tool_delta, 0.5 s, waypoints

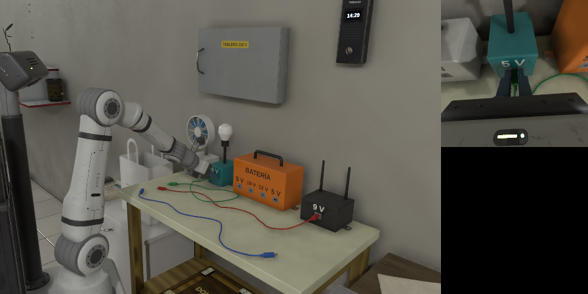R -26 504 1376, 57 60 56, 70 0 -71, 12. Camera 551, 1 27 96, 100 -2 0

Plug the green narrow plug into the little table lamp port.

R500500500499500500527
